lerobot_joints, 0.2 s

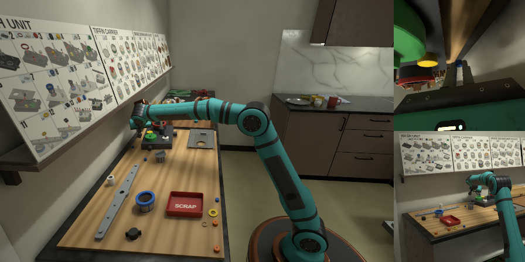R joints 20 27 74 -42 52 65, 930 -446 80, 28 -66 -69, 92 39 0, 14. Camera 574 646 579, 1 -91 -42, -100 -2 2
{"j1.pos": 20.3, "j2.pos": 26.8, "j3.pos": 74.1, "j4.pos": -41.8, "j5.pos": 51.7, "j6.pos": 65.2, "grip.pos": 13}

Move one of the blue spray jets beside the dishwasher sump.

{"j1.pos": 20.4, "j2.pos": 24.7, "j3.pos": 77.1, "j4.pos": -44.8, "j5.pos": 49.0, "j6.pos": 66.6, "grip.pos": 6}
